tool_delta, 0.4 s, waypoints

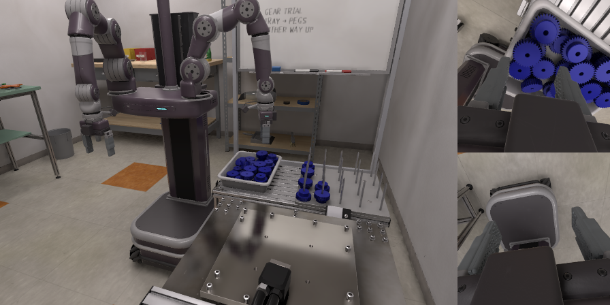R -505 393 974, 0 100 0, -94 0 33, 94. L 146 397 1099, 2 100 -1, 0 -1 -100, 61. Base. Camera 524, -1 39 92, 100 2 0

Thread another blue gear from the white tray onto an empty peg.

R501500501500500500500 L492490500500498500500 B500500499
